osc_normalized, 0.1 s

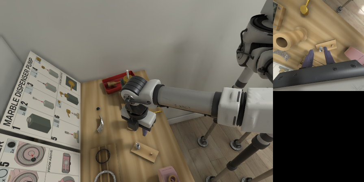R 650 225 108, -1 -1 -100, -91 42 1, 34. Base. Camera 604 512 644, 11 -67 -74, -99 -10 -6

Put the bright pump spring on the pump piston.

[-0.004, 0.000, -0.022, 0.009, -0.008, 0.050, 0.39, 0.000, 0.000, 0.000]
